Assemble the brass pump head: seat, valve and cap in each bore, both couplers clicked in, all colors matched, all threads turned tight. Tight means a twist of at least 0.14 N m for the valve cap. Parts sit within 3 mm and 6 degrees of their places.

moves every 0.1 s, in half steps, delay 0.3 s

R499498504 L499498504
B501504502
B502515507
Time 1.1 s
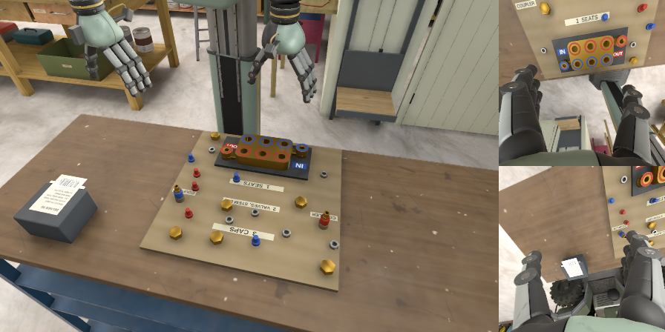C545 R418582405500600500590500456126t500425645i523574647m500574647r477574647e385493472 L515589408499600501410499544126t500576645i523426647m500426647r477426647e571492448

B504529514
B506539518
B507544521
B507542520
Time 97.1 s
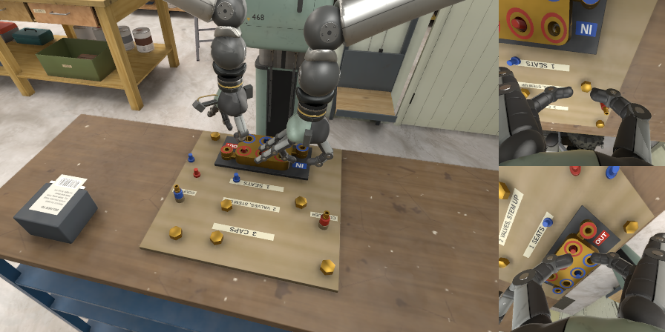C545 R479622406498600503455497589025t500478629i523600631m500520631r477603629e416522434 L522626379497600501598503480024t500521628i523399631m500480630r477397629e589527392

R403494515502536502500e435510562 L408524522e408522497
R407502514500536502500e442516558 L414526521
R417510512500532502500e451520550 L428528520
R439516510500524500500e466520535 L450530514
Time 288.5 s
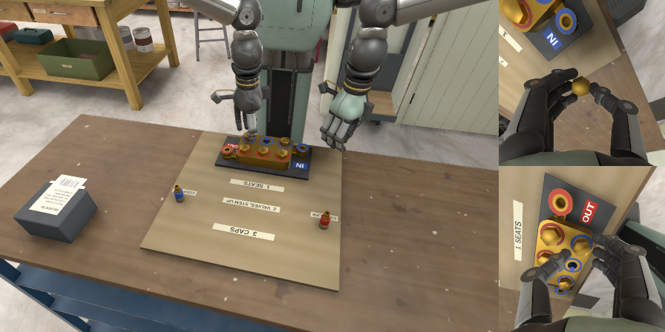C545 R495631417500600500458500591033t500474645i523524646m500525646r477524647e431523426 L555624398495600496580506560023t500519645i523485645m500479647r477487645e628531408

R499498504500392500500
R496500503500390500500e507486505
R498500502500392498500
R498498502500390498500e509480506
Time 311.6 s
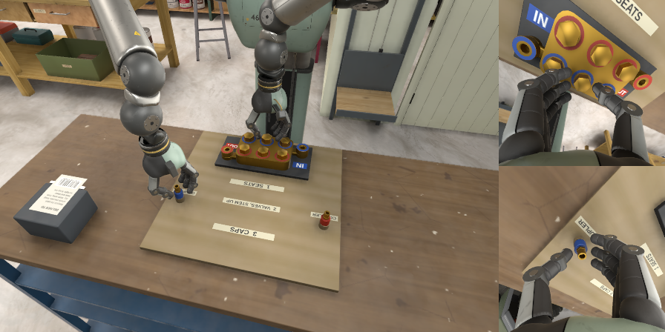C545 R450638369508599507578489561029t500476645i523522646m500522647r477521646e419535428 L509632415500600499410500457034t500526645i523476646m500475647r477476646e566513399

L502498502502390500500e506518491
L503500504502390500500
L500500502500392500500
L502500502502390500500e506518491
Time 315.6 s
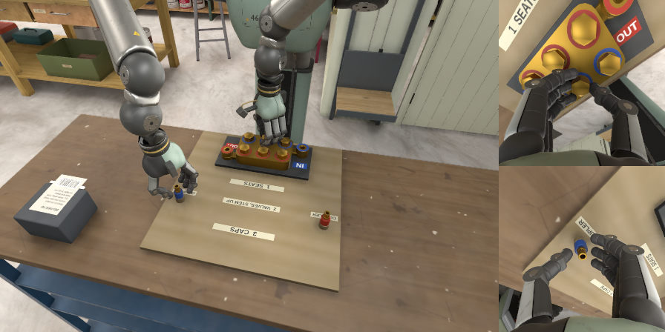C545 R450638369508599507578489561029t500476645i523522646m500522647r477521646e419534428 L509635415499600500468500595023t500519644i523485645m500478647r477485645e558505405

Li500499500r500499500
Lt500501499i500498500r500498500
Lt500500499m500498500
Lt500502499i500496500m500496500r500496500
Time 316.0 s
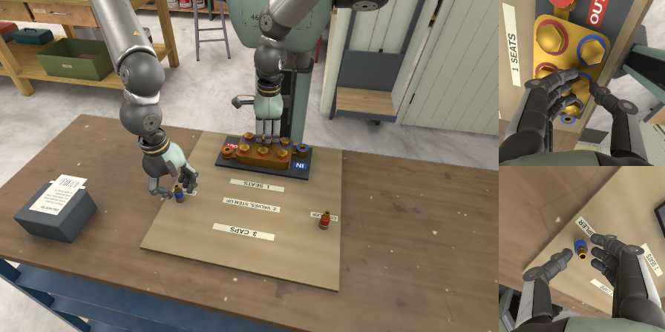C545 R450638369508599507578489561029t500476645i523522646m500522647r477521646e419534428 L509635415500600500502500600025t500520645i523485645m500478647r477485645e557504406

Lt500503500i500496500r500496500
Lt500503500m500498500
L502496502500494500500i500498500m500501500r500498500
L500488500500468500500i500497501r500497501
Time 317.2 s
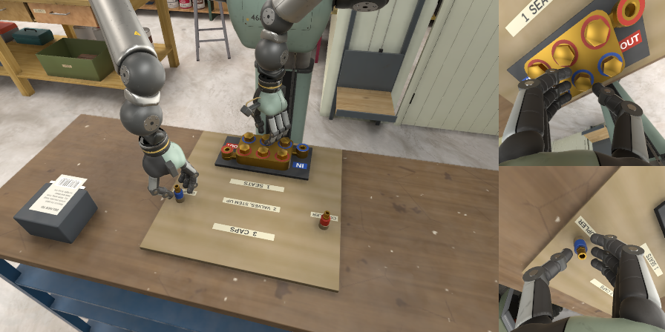C545 R450638369508599507578489561029t500476645i523522646m500522647r477521646e419534428 L509632414499600500421500561033t500526645i523476646m500475647r477477646e563507403

L500498502502390500500e511518486
L500500502502390502500
L502500502502390502500e506518491
L502500502502390500500
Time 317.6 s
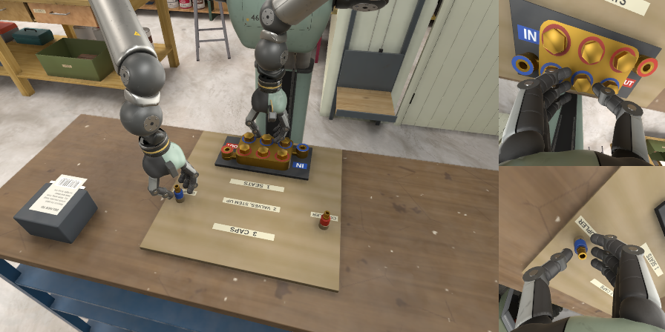C545 R450638369508599507578489561029t500476645i523522646m500522647r477521646e419534428 L509632414500600499401500483033t500526645i523476646m500475647r477476646e565511400

L500498502500390500500
L500498502500392500500
L502498502502392502500e510518490
L502500502502390502500
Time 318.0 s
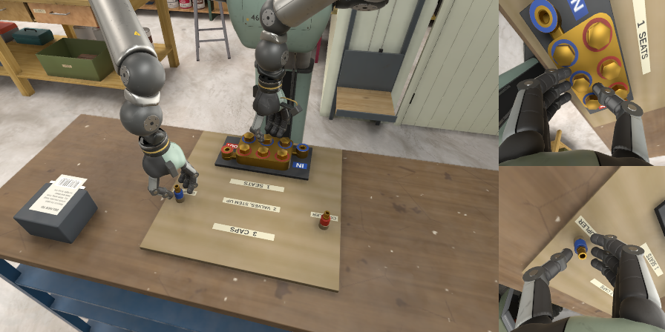C545 R450638369508599507578489561029t500476645i523522646m500522647r477521646e419534428 L509632414500600500446500416033t500526645i523476646m500475647r477476646e567514397

L502498502502390500500
L502498502502390500500e506520491
L500502502502392500500
L501512504500404500500
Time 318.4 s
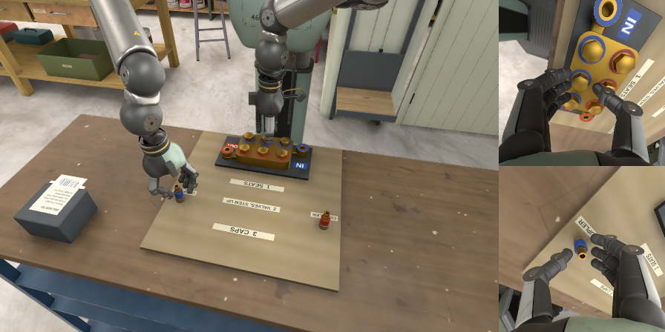C545 R450638369508599507578489561029t500476645i523522646m500522647r477521646e419534428 L509632414499600500523500403033t500526645i523476646m500475647r477476646e569519395

L502520502500422500500t500499500i500501500m500503499r500501500e498526490
L502516502500454502500t500496500i500505500m500506499r500504500
L500504502500484502500m500506500
Lt500496500i500505500m500499500r500504500
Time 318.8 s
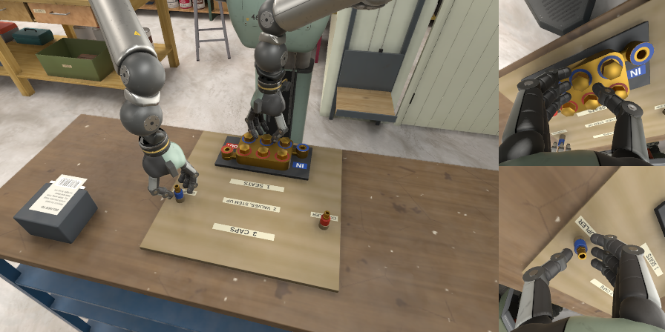C545 R450638369508599507578489561029t500476645i523522646m500522647r477521646e419534428 L509634415500600499584500445033t500526645i523476646m500475647r477476646e569524393

Lt500496500i500505500m500499500r500504500
Lt500496500r500504500
Lt500499500i500501500m500504500r500501500
Lt500495498i500502499m500506499r500502499
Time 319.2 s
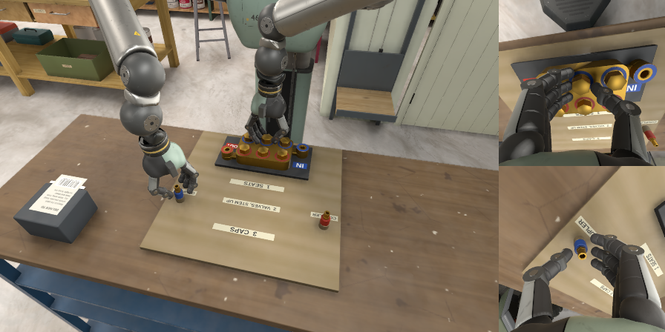C545 R450638369508599507578489561029t500476645i523522646m500522647r477521646e419534428 L509635415499600500590501457027t500522645i523480646m500477647r477480646e569524393

Lt500493498i500503499m500508499r500503499
L502500502m500507498
L502500502500504500500t500493498
L502500500500524500500i500502500m500508498r500502500
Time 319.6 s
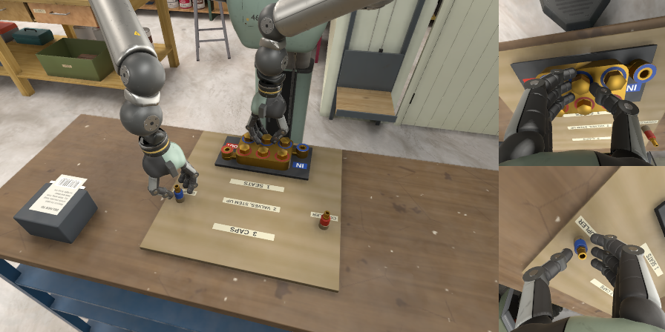C545 R450638369508599507578489561029t500476645i523522646m500522647r477521646e419534428 L509635414499600500590501457024t500519644i523484646m500478647r477483646e569524393

L502498500498550498500
L502498500498578498500m500509498e495484505
L502500500498598500500t500494498m500510498
L502500502498608500500e492480510
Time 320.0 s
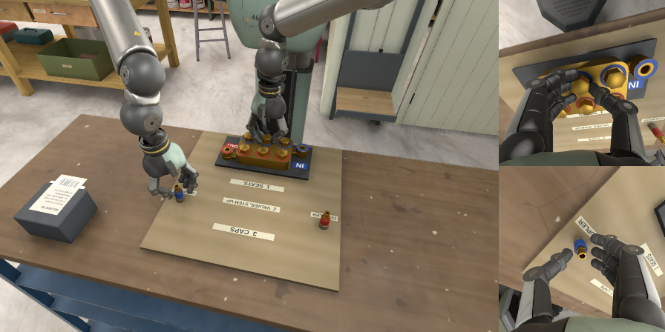C545 R450638369508599507578489561029t500476645i523522646m500522647r477521646e419534428 L509635414499600500580500440023t500518644i523486646m500478647r477486646e569524393

L502498502498610498500
L502498502498610498500m500511497
L502500502498608498500i500501500r500501500
L502498502498610500500e488478512
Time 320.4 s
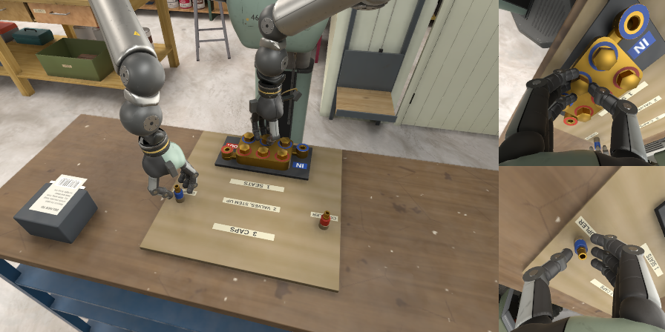C545 R450638369508599507578489561029t500476645i523522646m500522647r477521646e419534428 L509635414499600500515500401023t500517644i523487646m500477648r477486646e567519395

L502498502498612500500
L504498501498608498500
L504498501498608498500
L504498501498610500500e487480515
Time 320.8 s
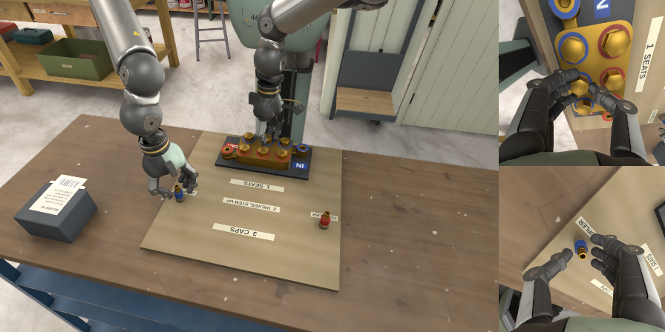C545 R450638369508599507578489561029t500476645i523522646m500522647r477521646e419534428 L508635414499600500438499422023t500518644i523488646m500477648r477487645e565515397

L504498501498610500500
L504498501496610501500
L504498501498608500500
L504498501498610498500e487482515
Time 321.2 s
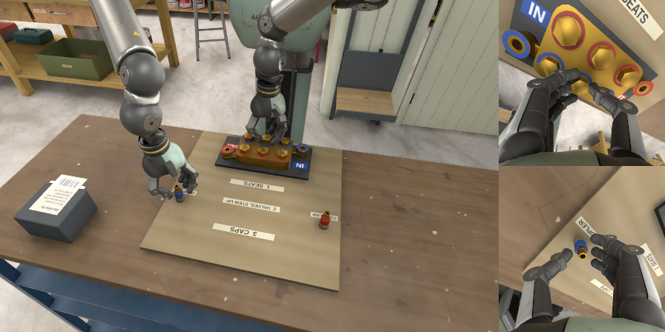C545 R450638369508599507578489561029t500476645i523522646m500522647r477521646e419534428 L509635415500600500400500492023t500519644i523488646m500478647r477487645e562511400

L504498499498610500500
L504498501498608500500e487482515
L504498501498608500500
L504498499498604500500t500491498m500508498
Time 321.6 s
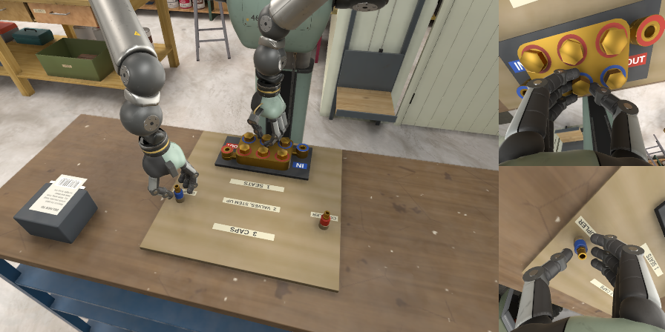C545 R450638369508599507578489561029t500476645i523522646m500522647r477521646e419535428 L509635415500600500426500567023t500520645i523488646m500479647r477487645e560507403

L504498499498590500500t500493498m500506498e489486514
L504498497498556500500t500498499m500502499
Lt500500499m500499500
Lt500501500i500499500r500499500
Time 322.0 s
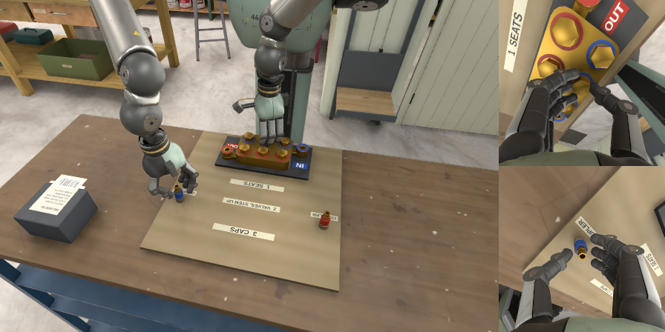C545 R450638369508599507578489561029t500476645i523522646m500522647r477521646e419534428 L509635415499600500492500600023t500520645i523488646m500479647r477487645e557504406

Li500498500m500498500r500498500
Lt500500499
Lt500502499i500496500m500496500r500496500
Lt500504500i500492501m500495500r500492501
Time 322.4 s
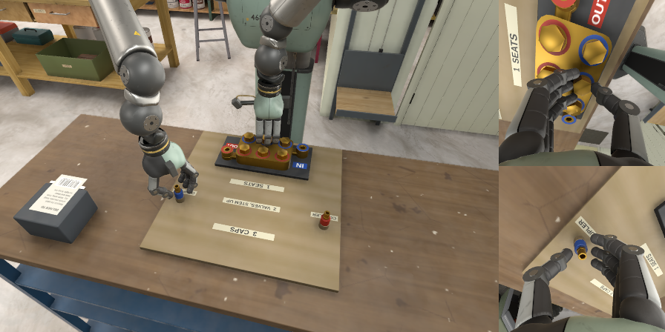C545 R450638369508599507578489561029t500476645i523522646m500522647r477521646e419534428 L509635415499600500502500600027t500523645i523487646m500479647r477486645e556503407

Lt500505500i500491501m500498500r500492501
Li500492501r500493501
L500498502500494500500t500501500
L500488502500466500500t500499500m500501499
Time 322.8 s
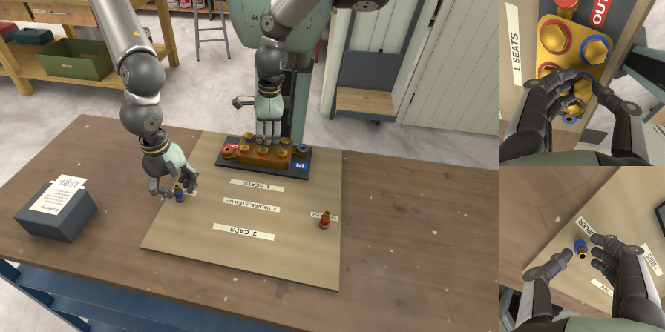C545 R450638369508599507578489561029t500476645i523522646m500522647r477521646e419534428 L509635414499600500501500600034t500526645i523481646m500474647r477480646e557503407

L502480502500434500500
L504484501500410500500
L502490502502392502500e516512489
L500496502502386502500
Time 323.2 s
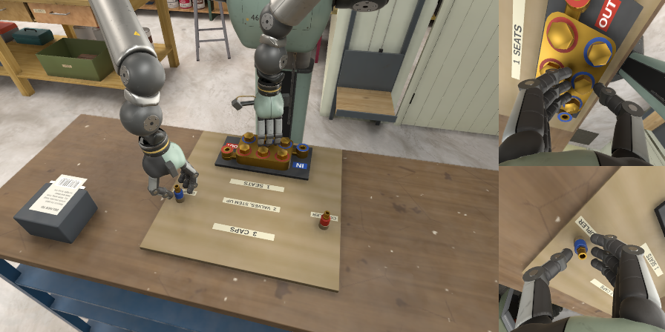C545 R450638369508599507578489561029t500476645i523522646m500522647r477521646e419534428 L509633414500600499476501597034t500527645i523476647m500475647r477476647e559503406

L500498502502386500500
L502500502502386500500e513520483
L502498502502384502500
L502498502500384502500
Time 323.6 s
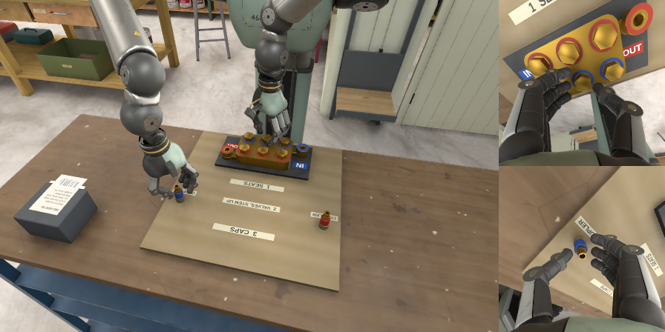C545 R450638369508599507578489561029t500476645i523522646m500522647r477521646e419534428 L509632414500600500412500548033t500526645i523476647m500476646r477476647e562506403

L500498502500384500500e508520486
L501500504502384500500
L500500502502384502500e508518488
L502500502502386502500
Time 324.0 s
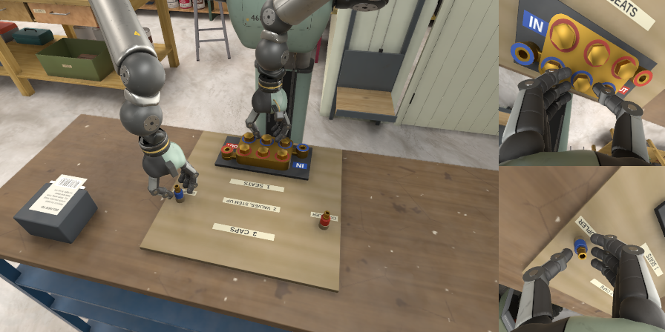C545 R450638369508599507578489561029t500476645i523522646m500522647r477521646e419534428 L509632414499600499407499464033t500526645i523476647m500476646r477476647e565510400

L502498502502386500500
L502498502502386500500e508522488
L502498502502384500500
L502500502502384500500e508522488
